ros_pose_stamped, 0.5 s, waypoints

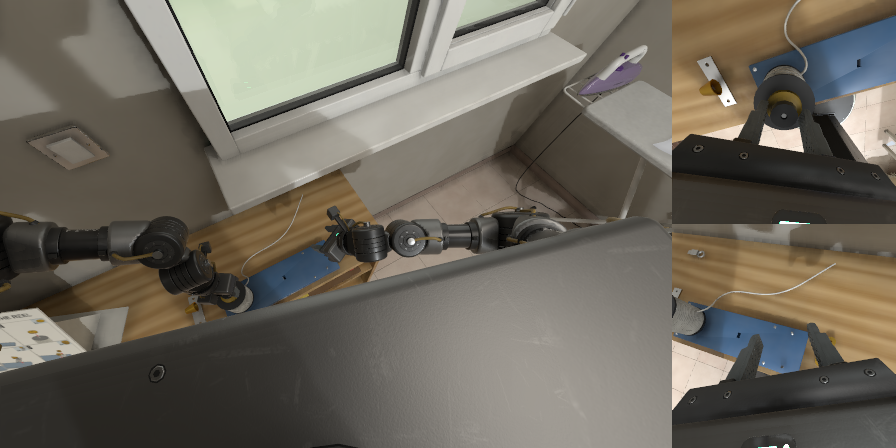R 400 -45 172, 49 45 -75, 67 -74 0, 60. L 317 247 139, 0 0 -100, -26 -97 0, 42. Base. Camera 111 -15 850, 43 -11 -90, -24 -97 0
right_pose: {position: {x: 0.4004, y: -0.0448, z: 0.1723}, orientation: {x: -0.872, y: -0.337, z: -0.332, w: 0.128}}
right_gripper: {position: 0.0598}
left_pose: {position: {x: 0.3175, y: 0.2469, z: 0.1394}, orientation: {x: -0.991, y: 0.132, z: 0.002, w: 0.000}}
left_gripper: {position: 0.0422}
base: {forward: 0.0000, left: 0.0000, turn_left: 0.000}

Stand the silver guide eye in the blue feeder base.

right_pose: {position: {x: 0.3993, y: -0.0477, z: 0.1713}, orientation: {x: -0.889, y: -0.300, z: -0.310, w: 0.155}}
left_pose: {position: {x: 0.3204, y: 0.2495, z: 0.1571}, orientation: {x: -0.991, y: 0.136, z: 0.003, w: -0.004}}
left_gripper: {position: 0.0447}
